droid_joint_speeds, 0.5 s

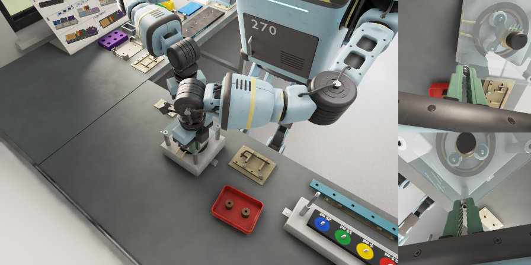R joints 111 35 -100 112 -93 81 19, 432 -128 138, 0 0 -100, 85 -53 0, 8. L joints 102 4 -84 65 80 -91 -34, 553 -11 138, 0 0 -100, -100 9 0, 8. Torso joints 457. Base. Camera 872 272 781, -46 -38 -80, -60 80 -3

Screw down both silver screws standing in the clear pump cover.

[-0.01, 0.00, 0.01, 0.00, -0.01, 0.02, 2.14, 1.00, 0.06, 0.01, -0.11, 0.00, 0.10, 0.07, -2.13, 1.00, 0.001, 0.000, 0.000, 0.000]
